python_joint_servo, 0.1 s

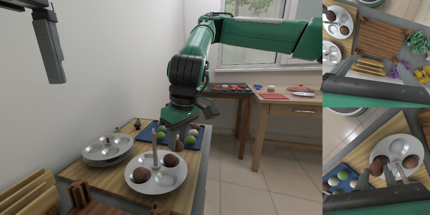R joints 106 24 -114 113 -92 73 -62, 520 -78 928, 14 -10 -99, 52 86 -1, 36. L joints 113 36 -97 85 -72 99 -131, 639 205 1152, 0 0 -100, 0 100 0, 110. Torso joints 612. Base. Camera 449 302 1164, 27 -91 -31, -96 -27 -5
right.servo_j([1.859, 0.427, -1.998, 1.973, -1.601, 1.279, -1.080])
right.gripper.move(0.036)
left.servo_j([1.972, 0.625, -1.686, 1.478, -1.261, 1.721, -2.283])
left.gripper.move(0.110)
torso.move(0.612)
base.move(0.000, 0.000, 0.000)

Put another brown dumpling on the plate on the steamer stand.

right.servo_j([1.823, 0.317, -1.968, 1.880, -1.593, 1.278, -1.109])
right.gripper.move(0.035)
